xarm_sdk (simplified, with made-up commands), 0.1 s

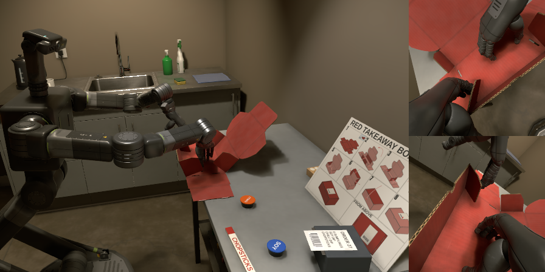R 612 -39 867, 0 0 -100, 12 99 0, 65, tips 16 7 125, 21 87 125, 4 87 125, -12 89 121, -28 91 108. L 505 101 920, -34 -1 -94, -94 3 34, 96, tips 15 12 123, 21 -107 124, 4 -107 125, -13 -107 122, -28 -103 103. Base. Camera 475 -1257 1530, 11 91 -40, 99 -14 -3
right.set_servo_cartesian([612.0, -38.6, 866.9, -180.0, -0.1, 173.2])
right.set_gripper_position(573)
right.move_thumb(15.6, 7.2, 124.5)
right.move_index(21.1, 87.1, 125.1)
right.move_middle(4.3, 86.8, 124.6)
right.move_ring(-12.3, 88.7, 121.4)
right.move_little(-27.9, 90.7, 108.4)
left.set_servo_cartesian([505.1, 101.4, 920.3, 160.3, -1.1, -91.3])
left.set_gripper_position(850)
left.move_thumb(15.0, 11.7, 123.0)
left.move_index(20.6, -107.0, 123.5)
left.move_middle(3.9, -106.9, 124.8)
left.move_ring(-12.8, -107.3, 121.9)
left.move_little(-27.7, -103.1, 102.9)
base.move(0.0, 0.0, 0.0)

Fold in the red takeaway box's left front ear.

right.set_servo_cartesian([611.7, -41.2, 856.4, -180.1, -0.2, 173.2])
right.set_gripper_position(582)
right.move_thumb(15.2, 6.6, 124.7)
right.move_index(20.9, 87.4, 125.2)
right.move_middle(4.1, 88.1, 124.8)
right.move_ring(-12.3, 88.9, 121.4)
left.set_servo_cartesian([488.1, 78.5, 910.4, 156.6, 0.2, -89.0])
left.set_gripper_position(849)
left.move_thumb(15.1, 11.9, 123.0)
left.move_index(21.2, -106.6, 123.8)
left.move_middle(3.9, -107.0, 124.8)
left.move_ring(-12.7, -107.3, 121.9)
left.move_little(-28.0, -104.5, 101.8)
base.move(0.1, -0.1, 0.0)
